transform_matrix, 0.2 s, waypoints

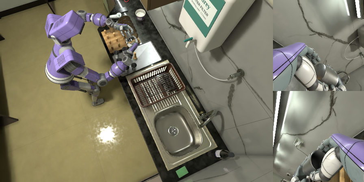R 586 -61 1090, 1 100 1, 100 -1 0, 46, tips 14 15 124, 24 76 125, 6 76 126, -10 43 56. L 586 -3 1090, -1 -100 0, -100 1 0, 64, tips 14 -7 125, 23 -86 125, 7 -86 125, -10 -40 66. Base. Camera 288 -969 2293, 12 33 -94, 92 -39 -2
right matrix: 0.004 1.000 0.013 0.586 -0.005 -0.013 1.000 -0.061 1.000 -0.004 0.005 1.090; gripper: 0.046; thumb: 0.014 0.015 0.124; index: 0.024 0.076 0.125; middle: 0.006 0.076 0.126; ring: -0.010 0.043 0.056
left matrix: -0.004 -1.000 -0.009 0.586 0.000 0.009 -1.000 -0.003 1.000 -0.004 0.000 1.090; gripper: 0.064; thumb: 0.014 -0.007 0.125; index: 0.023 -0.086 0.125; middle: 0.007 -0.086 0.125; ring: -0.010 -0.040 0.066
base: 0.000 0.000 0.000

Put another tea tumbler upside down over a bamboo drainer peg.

right matrix: 0.003 1.000 0.014 0.586 -0.003 -0.014 1.000 -0.061 1.000 -0.003 0.003 1.091; gripper: 0.032; thumb: 0.015 0.030 0.122; index: 0.023 0.069 0.124; middle: 0.006 0.068 0.124
left matrix: -0.004 -1.000 -0.008 0.586 -0.003 0.008 -1.000 -0.013 1.000 -0.004 -0.003 1.090; thumb: 0.015 -0.006 0.125; ring: -0.010 -0.040 0.065
